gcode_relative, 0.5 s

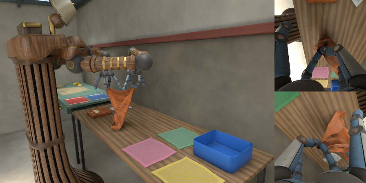R 568 -238 354, 1 0 -100, -11 99 0, 0, tips 0 -11 174, 126 0 173, 0 8 172, -116 0 177. L 439 -11 333, 0 -1 -100, 79 62 0, 0, tips 0 12 176, 115 0 177, 0 -6 173, -116 0 177. Base. Camera -379 -1419 649, 62 75 -22, 77 -64 -4

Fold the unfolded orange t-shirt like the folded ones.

T1 G91 G1 X-56.5 Y-29.2 Z70.3 A0.0 B0.0 C-4.0 S0.5
T2 G91 G1 X-4.0 Y-3.6 Z70.5 A0.0 B-0.1 C-14.5 S0.0
